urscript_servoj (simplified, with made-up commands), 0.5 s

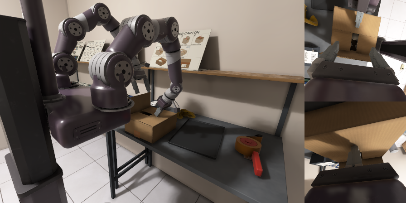R joints 1 43 25 94 -117 -37 32, 445 -76 122, 0 53 -85, -100 0 0, 0. L joints -8 22 23 98 -139 -40 -114, 446 43 250, 1 -43 -90, -100 -1 0, 94. Torso joints 791. Base. Camera -200 -561 456, 74 60 -30, 64 -77 2
right: servoj([0.0145, 0.7442, 0.4424, 1.6380, -2.0477, -0.6405, 0.5527])
right: rq_move(255)
left: servoj([-0.1316, 0.3846, 0.3980, 1.7189, -2.4293, -0.6990, -1.9955])
left: rq_move(0)
set_torso([0.791])
set_base([0.000, 0.000, 0.0000])

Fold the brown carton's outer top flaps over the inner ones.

right: servoj([0.0143, 0.7555, 0.4446, 1.6321, -2.0476, -0.6372, 0.5534])
left: servoj([0.1291, 0.4296, 0.4484, 1.6801, -2.3651, -0.8262, -2.2972])
